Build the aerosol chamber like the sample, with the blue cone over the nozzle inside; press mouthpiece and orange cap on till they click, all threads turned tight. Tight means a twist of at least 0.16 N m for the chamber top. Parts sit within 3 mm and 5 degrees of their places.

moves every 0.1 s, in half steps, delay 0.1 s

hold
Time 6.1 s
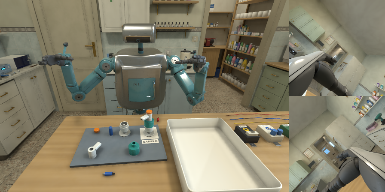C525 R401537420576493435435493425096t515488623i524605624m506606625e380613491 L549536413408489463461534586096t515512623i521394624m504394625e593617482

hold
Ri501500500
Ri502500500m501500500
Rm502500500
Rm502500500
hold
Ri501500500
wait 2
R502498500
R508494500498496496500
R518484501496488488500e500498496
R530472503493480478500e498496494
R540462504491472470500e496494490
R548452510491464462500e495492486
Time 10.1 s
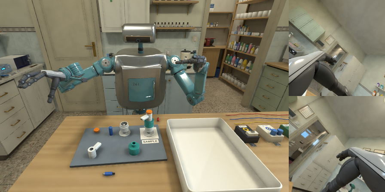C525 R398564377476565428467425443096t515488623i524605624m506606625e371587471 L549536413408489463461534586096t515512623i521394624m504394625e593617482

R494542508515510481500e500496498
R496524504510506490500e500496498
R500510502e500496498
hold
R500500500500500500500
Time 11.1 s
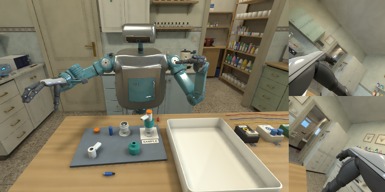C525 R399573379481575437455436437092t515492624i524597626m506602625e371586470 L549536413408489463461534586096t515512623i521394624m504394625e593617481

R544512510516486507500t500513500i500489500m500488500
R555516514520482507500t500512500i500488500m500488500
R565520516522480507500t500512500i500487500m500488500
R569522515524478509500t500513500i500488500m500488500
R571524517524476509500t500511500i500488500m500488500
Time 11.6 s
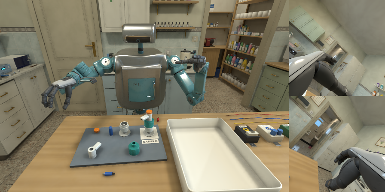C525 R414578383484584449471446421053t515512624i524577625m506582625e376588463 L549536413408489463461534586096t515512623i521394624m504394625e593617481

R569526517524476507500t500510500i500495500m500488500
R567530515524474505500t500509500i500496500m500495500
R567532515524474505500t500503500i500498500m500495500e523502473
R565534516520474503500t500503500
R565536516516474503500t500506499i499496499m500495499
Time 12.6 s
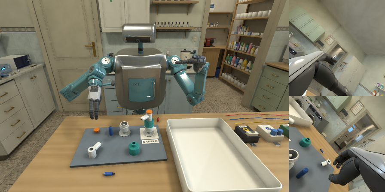C525 R448597392495597477517478404029t515525624i524569625m506569625e389594451 L549536413408489463461534586096t515512623i521394624m504394625e593617481

R556542512532474499500
R548542510528476499500
R536538507520478497500
R520532503514484495500
R506524502508490498500
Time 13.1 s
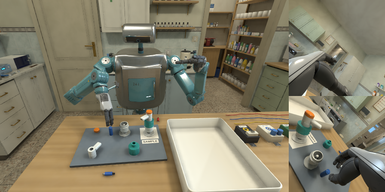C525 R459607395499600498536499407029t515525624i524569625m506569625e396597448 L549536413408489463461534586096t515512623i521394624m504394625e593617481

R500514500504494498500
R500508500
hold
hold
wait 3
R500510496
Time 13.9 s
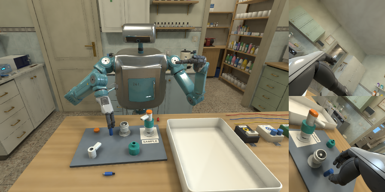C525 R460609395500600500539500408029t515525624i524569625m506569625e395598449 L549536413408489463461534586096t515512623i521394624m504394625e593617482

R500522496t500502500i500498500m500497500
R500528496t500504500i500496500m500495500
R500524500t500504500i500496500m500495500
R500514500t500504500i500496500m500495500
Rt500503500i500496500m500495500
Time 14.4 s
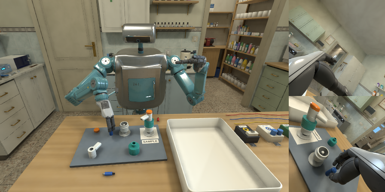C525 R460615395500600500539500408020t515529624i524565625m506564625e395600451 L549536413408489463461534586096t515512623i521394624m504394625e593617481

Rt500503500i500496500m500495500
Rt500503500i500495500m500495500
Rt500504500i500495500m500495500
Rt500499500i500495500m500499499
Rm500500499
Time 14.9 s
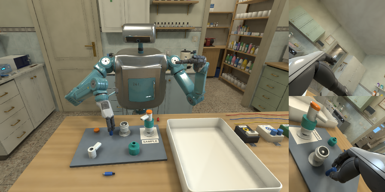C525 R459615395500600500539500408013t515531625i524559626m506558626e394600451 L549536413408489463461534586096t515512623i521394624m504394625e593617481

Rt500506498i500499499m500497498
Rt501512497i499498499m500494498
R500488500500498500500t501510498m500495499
R500466500500496500500t501509498i499496499
R500438502490492498500t500508498m500494498
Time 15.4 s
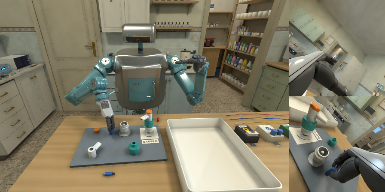C525 R459612395500600500540500408011t516533624i524559626m506558626e395599450 L549536413408489463461534586096t515512623i521394624m504394625e593617481

R500414504476486497500
R514406507476482497500
R542412510490480498500
R568442511508480502500
R585484513522480507500t500510497m499494497
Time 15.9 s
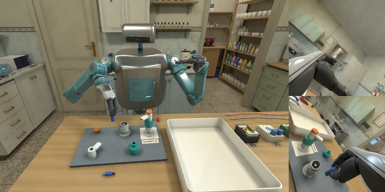C525 R467591396503599490553490416011t516532624i524558625m507557626e400591442 L549536413408489463461534586096t515512623i521394624m504394625e593617481

R570518511522482507500
R536534505512488504500i499496498
R506534502
R498524500500498500500t500510497
R500512500t500511497
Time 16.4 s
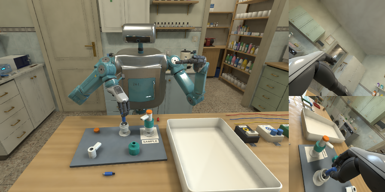C525 R476597398500600500561500421010t516533624i524558625m506557625e407592438 L549536413408489463461534586096t515512623i521394624m504394625e593617481

Ri499495499m500494497
hold
hold
Rt500512497i499495498
Rm500493497
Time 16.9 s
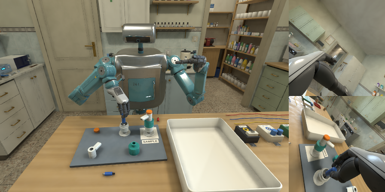C525 R476598398500600500561500421010t516533624i524558625m506557625e407592439 L549536413408489463461534586096t515512623i521394624m504394625e593617481

Rt500512496
hold
hold
R500502498
R500506498498500502500
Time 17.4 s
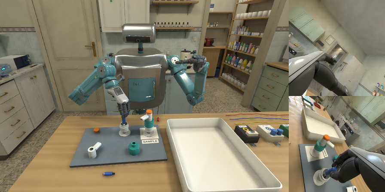C525 R476598398500600500561500421010t516533624i524558625m506557625e407592439 L549536413408489463461534586096t515512623i521394624m504394625e593617481

R500514500
R500522500
R500528500
R500532500
R500530500
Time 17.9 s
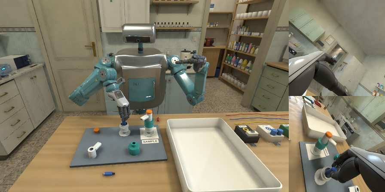C525 R476604398499600499561500421010t516533624i524558625m506557625e406595441 L549536413408489463461534586096t515512623i521394624m504394625e593617481

R500524500
R500516500
R500512500
hold
hold
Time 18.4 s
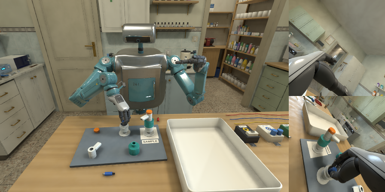C525 R476608398499600499561500421010t516533624i524558625m506557625e405597442 L549536413408489463461534586096t515512623i521394624m504394625e593617481

hold
L504502498
L516512493504496500500
L541532484512490502500e521504529
L571554477520482503500e536504553
L601574474526476503500e549500574
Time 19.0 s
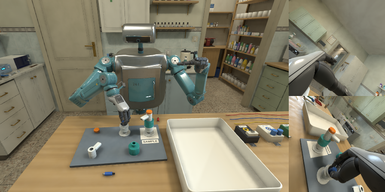C525 R476608398499600499561500421010t516533624i524558625m506557625e405597442 L555540411410490458457529585096t515512623i521394624m504394625e597617487

L623588477532472501500e557492590
L640594487534468499500e566480600
L650592498536464497500e568464605
L651580510536464493500e566446604
L643562519532466491500e562430594
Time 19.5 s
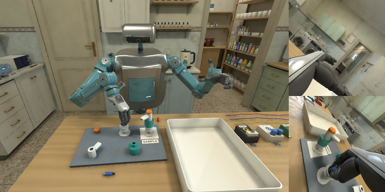C525 R476608398499600499561500421010t516533624i524558625m506557625e405597442 L590564406425507434434506575096t515512623i521394624m504394625e613610513

L629544523528470489500e555420580
L609528520526474487500e548414562
L585510513521480485500e540412545
Rm499492496 L562500508516484487500e531418527
L544496502512490490500e523432515
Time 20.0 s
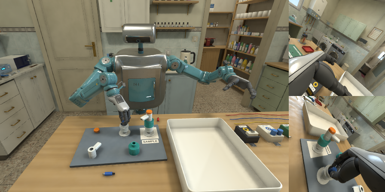C525 R476608398499600499561500421010t516533624i524558625m506557625e405597442 L620573410444530423419499558096t515512623i521394624m504394625e625589528

L528496497510494492500e514454505
L516494497506496494500e508472500
Le504486500
hold
hold
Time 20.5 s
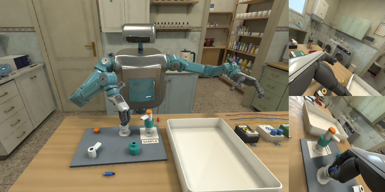C525 R476608398499600499561500421010t516533624i524558625m506557625e405597442 L626573410449538422416500555096t515512623i521394624m504394625e627582529

hold
L500500500
Rt500507498i500497499m500495498 L492504496500498500500t500496501i500504501m500504500
Rt500501500i500499500m500499500 L472514491502494500500t500490501i500510501m500510500
R500498500t500499500i500501500m500501500 L447524486502488500500t500489501i500513501m500512500
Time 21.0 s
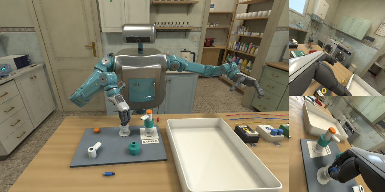C525 R476608398499600499561500421011t516532624i524558625m506557625e405597442 L623574409451538422415500553093t515507624i521400625m504398625e628581528

Rt500499500i500502500m500502500 L423532479502482500500t500487500i500512500m500512500
Rt500499500i500503500m500502500 L415534477502482500500t500488500i500511500m500512500
Rt500498500i500503500m500503500 L431528483502484498500i500505500m500503500e511456462
Rt500494500i500507500m500508500 L451522488502486500500t500499500i500500499m500501500e502496460
R500500500t500495500m500508500 L457520488502488500500t500498500i500502500m500504500e490550452
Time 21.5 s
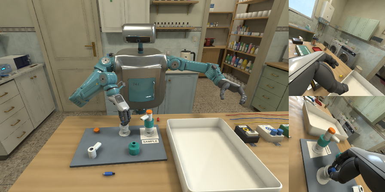C525 R476607398499600499561500421019t515528624i524563625m506562625e405597442 L606581405463540416408500540065t515492624i521413625m504411625e629576520

Rt500497500 L451524484502490500500t501481498i500512499m500508499e478582443
R500490498 L429528481502486500500t500499500i500502500m500501500e461600421
R500478500t500499500i500502500m501502500 L407536482504480500500t500503500m500500501
R500462500500498500500t500494500i500507500m501507500 L393536482504478498500m500499500
R502454496498496498500t500488500i500512500m500512500 L391534484504476498500m500501500
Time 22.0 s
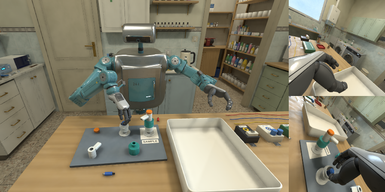C525 R476603398499600499562500421031t515524624i524570625m506570625e406595440 L587589400477542412403500526059t515489624i521416625m504415626e616601498

R515464469486490495500t500485500i500514500m500514500 L390530492504480498500e404560398
R532484435474484491500m500510500 L388528498504486498500e409542413
R543506412482482493500 L392524504504498500500e424530439
R546516406496482498500 L394520510504512500500e440524460
R545524408510482504500 L401516516504520498500e453518474
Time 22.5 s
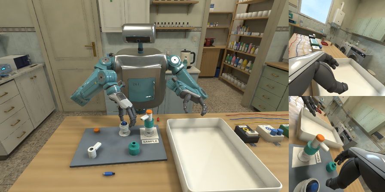C525 R484600381504599488571489430059t515510624i524584625m506584625e414592436 L558595400483545412402500519060t515490624i521416625m504416625e594612478

R541532414520482509500 L407512518504520498500e455514478
R532536435518486507500 L407508522504520500500e453512478
R519538465508488504500 L401506528504520500500e447512478
R507532486 L397504532504522500500e431524485
R502520494500496500500 L395502534504522500500e412538501
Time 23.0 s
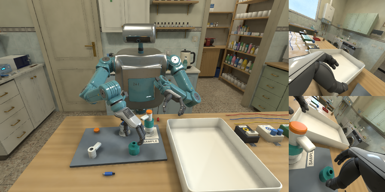C525 R491608367500600500579500439059t515509624i524584625m506584625e428586431 L532598407468548418407501537060t515490624i521416625m504416625e580617472

L397504534504522500500e408538506
L397502534504520498500e420520497
L399504528502518500500e432506491
L401504520498516502500e438502492
R500502500 L412506509492512504500e450502498
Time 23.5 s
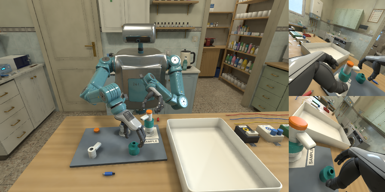C525 R491610367500600500580500440059t515509624i524584625m506584625e428586431 L504599415455549426414500552060t515490624i521416625m504416625e559622471

L432508501490506506500e462502501
L444512492488502508500e472504505
L446518488488502508500e478500501
L447536478490502506500e492492490
L451558468494502504500e499484480
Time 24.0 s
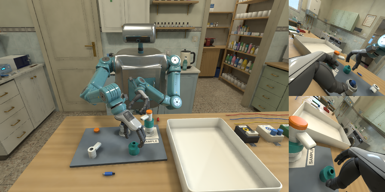C525 R491610367500600500580500440059t515509624i524584625m506584625e428586431 L488603413450539423416500554060t515490624i521416625m504416625e552621471

L465564465496500502500e503484482
L481552473e502494492
L491532482
L496518492
L498508496
